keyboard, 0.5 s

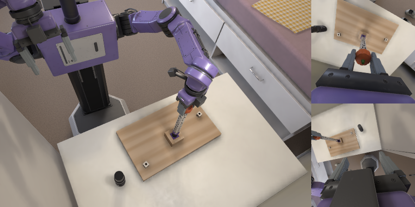R -236 509 407, 25 92 -30, -90 10 -43, 94. L 170 713 395, 0 100 0, 77 0 64, 44. Base. Camera 1042, 7 87 49, 100 -8 0

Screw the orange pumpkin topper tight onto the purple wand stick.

L> d1 f5 s1 x10
